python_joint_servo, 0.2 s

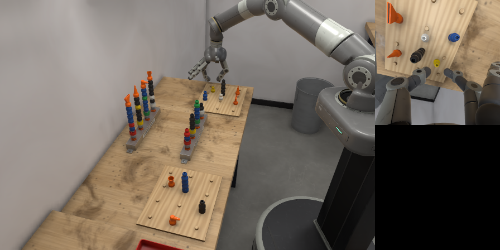R joints 59 64 -5 57 -11 68 -75, 419 -632 87, 4 0 -100, 99 -15 4, 30, tips 0 -28 176, 30 122 159, 0 25 178, -30 123 158. Torso joints 805. Base. Camera 708 776 840, -8 -80 -60, -99 12 -2
arm.servo_j([1.030, 1.122, -0.079, 0.999, -0.195, 1.184, -1.306])
arm.gripper.move(0.030)
arm.move_thumb(0.000, -0.028, 0.176)
arm.move_index(0.030, 0.122, 0.159)
arm.move_middle(0.000, 0.025, 0.178)
arm.move_ring(-0.030, 0.123, 0.158)
torso.move(0.805)
base.move(0.000, 0.000, 0.000)

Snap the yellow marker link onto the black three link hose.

arm.servo_j([1.036, 1.160, -0.072, 0.988, -0.182, 1.138, -1.300])
arm.move_index(0.030, 0.125, 0.156)
arm.move_ring(-0.030, 0.125, 0.157)
